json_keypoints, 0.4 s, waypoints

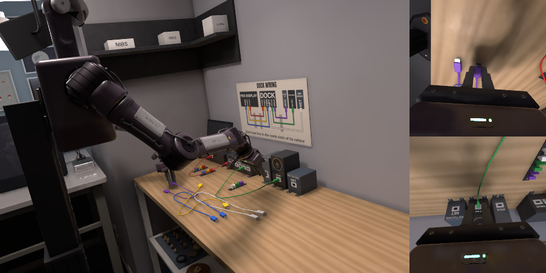R 685 -123 98, 52 1 -85, 0 100 1, 17. L 417 279 34, 4 -13 -99, 96 29 0, 17. Base. Camera -34 -1032 554, 45 87 -22, 86 -49 -15
{"right": {"points": [622.6, -123.9, 200.7, 685.4, -141.4, 98.2, 685.2, -104.7, 98.4]}, "left": {"points": [412.9, 294.9, 153.1, 435.0, 284.0, 34.3, 399.8, 273.4, 34.4]}, "base": [0.0, 0.0, 0.000]}

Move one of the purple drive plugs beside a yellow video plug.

{"right": {"points": [622.9, -124.2, 200.5, 685.7, -141.6, 98.0, 685.5, -104.8, 98.3]}, "left": {"points": [487.5, 293.6, 166.1, 494.5, 275.9, 47.3, 474.9, 279.5, 47.2]}, "base": [0.1, 0.0, 0.000]}
